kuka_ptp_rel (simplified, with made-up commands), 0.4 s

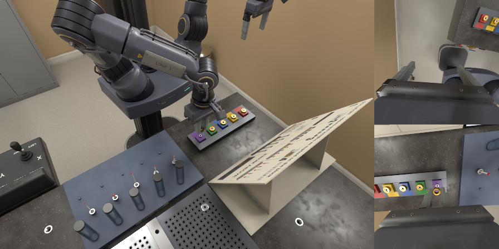R joints 7 35 33 102 -42 63 54, 444 -113 87, 0 0 -100, -12 -99 0, 19. L joints -13 -10 -11 109 -22 82 5, 311 301 239, 0 0 -100, 0 -100 0, 110. Torso joints 496. Base. Camera 762 -464 664, -48 43 -77, 67 74 0

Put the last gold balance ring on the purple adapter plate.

R: PTP_REL {A1 0.16, A2 1.08, A3 -0.94, A4 0.80, A5 -1.12, A6 -1.83, A7 0.52}
R: GRIP(0.0)
